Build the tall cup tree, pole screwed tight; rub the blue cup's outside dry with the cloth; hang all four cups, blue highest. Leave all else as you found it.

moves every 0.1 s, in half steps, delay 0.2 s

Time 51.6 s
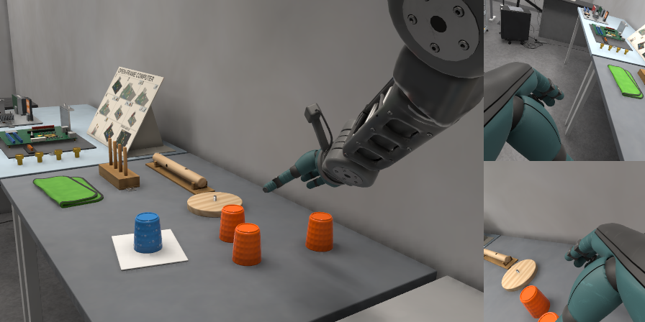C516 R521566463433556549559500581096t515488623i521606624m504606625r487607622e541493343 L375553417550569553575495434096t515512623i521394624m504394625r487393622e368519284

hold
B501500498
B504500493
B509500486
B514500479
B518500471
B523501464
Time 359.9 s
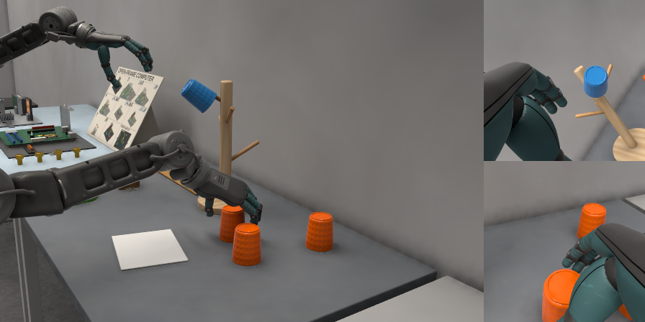C516 R496600505507587549599500486076t515501625i521591625m504593626r488592622e404562419 L430535569547588496412547508076t515499624i521408625m504408626r488408622e304535593

Rt500504500m500495500
Rt500504500i500495500m500495500r500495500
Rt500504500i500495500m500495500r500495500
Rt500504500i500495500m500495500r500495500
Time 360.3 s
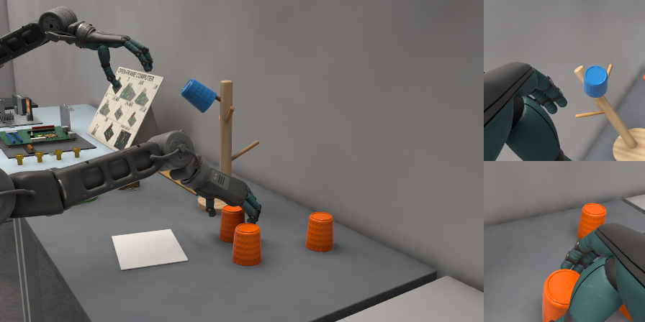C516 R496600505507587550599500486066t515505625i521586625m504587626r488587622e404562419 L430535569547588496412547508076t515499624i521408625m504408626r488408622e304535593

Rt500504500i500495500m500495500r500495500
Rt500504500i500495500m500495500r500495500
Rt500504500i500495500m500494500r500495500
Rt500504500i500495500m500494500r500495500
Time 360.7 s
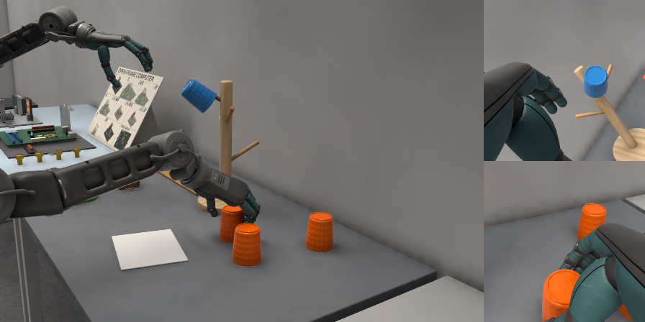C516 R496600505507587550599500486055t515510625i521580625m504581626r488580622e404562419 L430535569547588496412547508076t515499624i521408625m504408626r488408622e304535593

Rt500504500i500495500m500494500r500495500
Rt500504500i500495500m500494500r500495500
Rt500499500i500495500m500499500r500495500
Ri500494500m500500499r500495500
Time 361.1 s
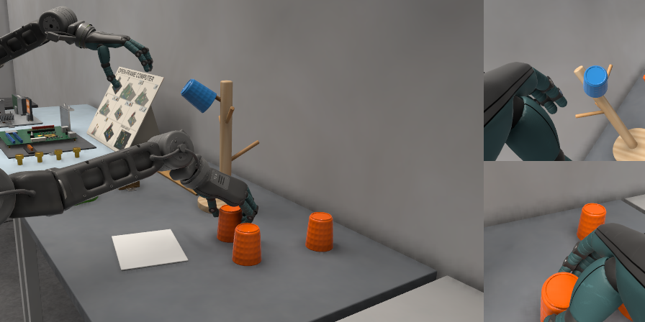C516 R496600505507587550599500486046t515513625i521574626m504575626r488574622e404562419 L430535569547588496412547508076t515499624i521408625m504408626r488408622e304535593

Rt500509499i500497499m500497499r500495500
Rt501519497i500494498m500494498
R500498500t502526495i500490497m500493498
R500484500t502523496r500496499
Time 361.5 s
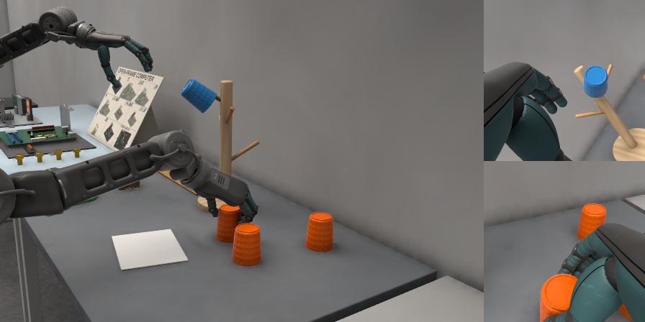C516 R496600505507587550599500486044t515514624i521572625m504574625r488568622e404562419 L430535569547588496412547508076t515499624i521408625m504408626r488408622e304535593

R502468500t501523496i500487497m501491498
R502450500m501490498
R502434500
R502416500
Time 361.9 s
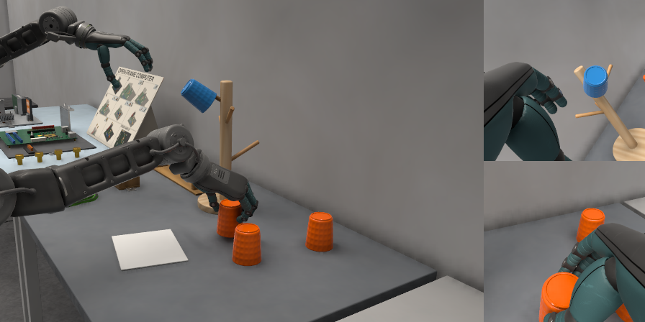C516 R496594505507587549599500486043t516515624i521572625m504574625r488567622e405562419 L430535569547588496412547508076t515499624i521408625m504408626r488408622e304535593

R502406500
R502404500508502504500e522496505
R502410502518506507500e518496507
R504426502528508509500
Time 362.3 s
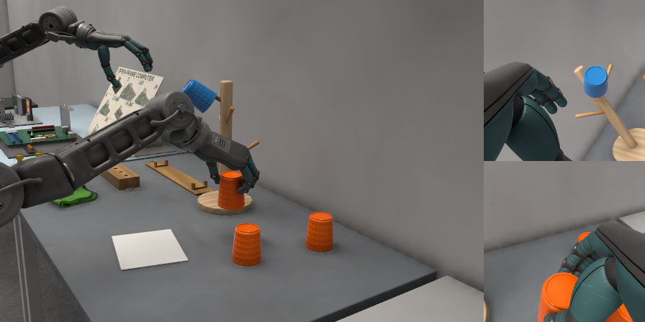C516 R497576505507586551599501485043t516515624i522571625m504573626r488566621e408561419 L430535569547588496412547508076t515499624i521408625m504408626r488408622e304535593

R504444502532508511500
R504458502534510511500
R504462504534510511500
R504464504534510511500e496502500
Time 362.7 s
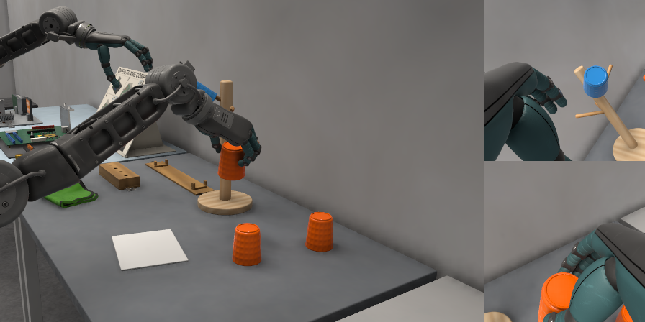C516 R497563506505574567597511481043t516515624i522571625m504573626r488566621e408561421 L430535569547588496412547508076t515499624i521408625m504408626r488408622e304535593

R506462504534510511500e504498488
R506462502534510511500e502498490
R504464504534508511500e498500494
R502462508534508511500e502500492
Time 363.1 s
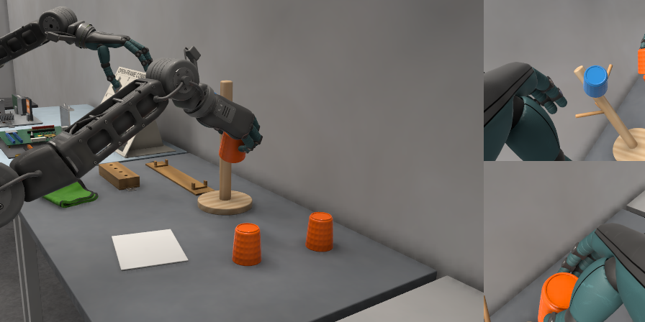C516 R498554508505556583595524478043t516515624i522571625m504573626r488566621e408561421 L431535569547588496412547508076t515499624i521408625m504408626r488408622e304535593

R504456512534510511500e502500500
R503444522534510511500e512496504
R501436530534510511500e516496515
R501440530528508509500e513498524
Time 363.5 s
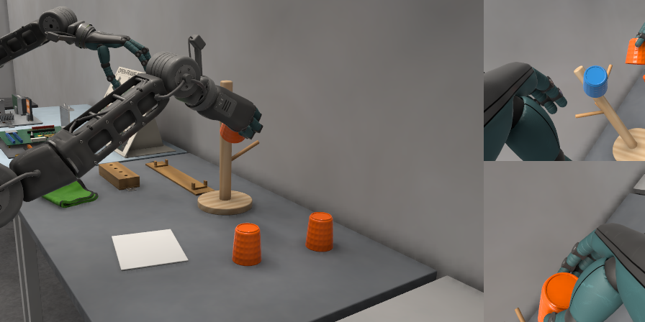C516 R499544511506536593591537480043t516515624i522571625m504573626r488566621e408561421 L430535569547588496412547508076t515499624i521408625m504408626r488408622e304535593

R501450526522506507500e513498520
R499472516e512498508
hold
R500500500t499523496
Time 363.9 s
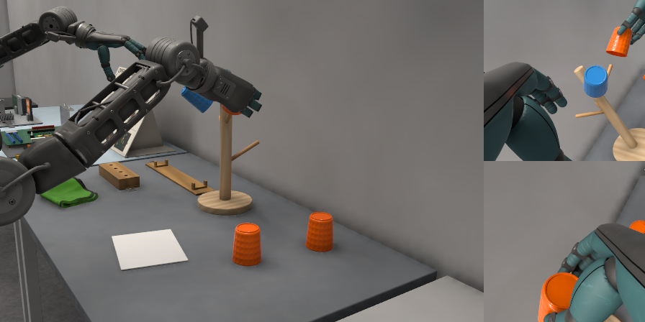C516 R499534516509521597588545482043t516515624i522571625m504573626r488566621e411561424 L430535569547588496412547508076t515499624i521408625m504408626r488408622e304535593

hold
R500502502
R498510510500498502500
R495522520498496502500
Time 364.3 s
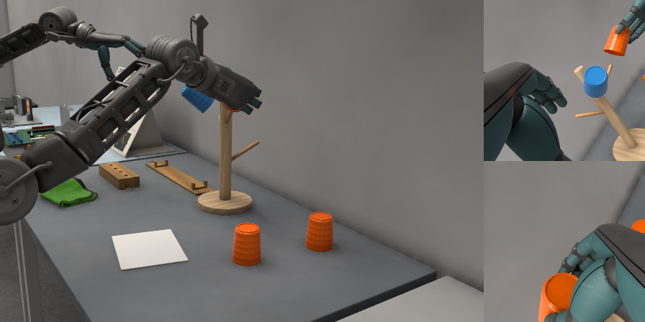C516 R499534516509522597588545482043t515514624i522571625m504573626r488566621e411561424 L430535569547588496412547508076t515499624i521408625m504408626r488408622e304535593

R493534532496494502500e504498502
R491542540496494504500e510496496
R493544538496496504500e512494492
R493540532e506498498
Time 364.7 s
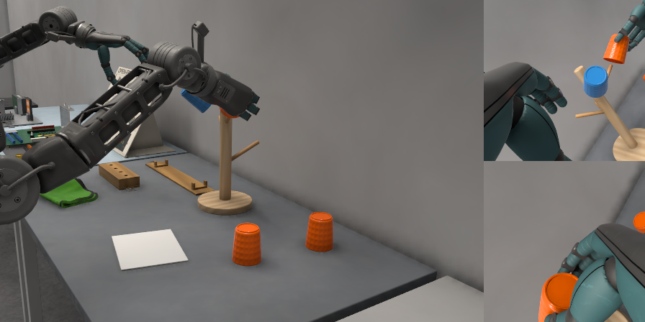C516 R497540522505524597587546484043t515514624i522571625m504573626r488566621e412560425 L430535569547588496412547508076t515499624i521408625m504408626r488408622e304535593

R495534528
R493532526
R495524520
R496520514t501523496i499488498m500490497
